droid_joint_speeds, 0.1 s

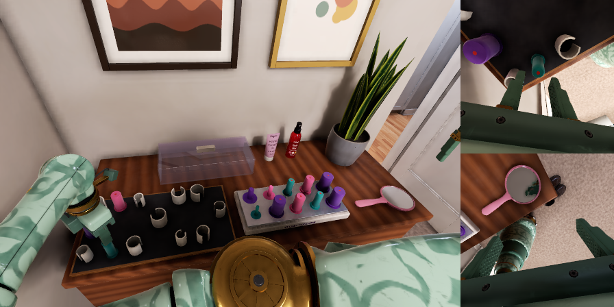R joints 100 55 -75 87 -141 139 160, 495 -355 251, 0 0 -100, 0 -100 0, 110. L joints 104 118 -100 111 121 -109 1, 215 592 106, 0 0 -100, -46 -89 0, 36. Torso joints 392. Base. Camera -56 275 638, 77 4 -64, 10 -99 6

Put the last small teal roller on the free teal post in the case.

[-0.05, 0.01, 0.02, 0.03, 0.00, -0.03, 0.03, 0.00, 0.00, 0.01, -0.06, -0.01, -0.06, 0.07, -0.04, 0.67, 0.013, 0.000, 0.000, 0.00]
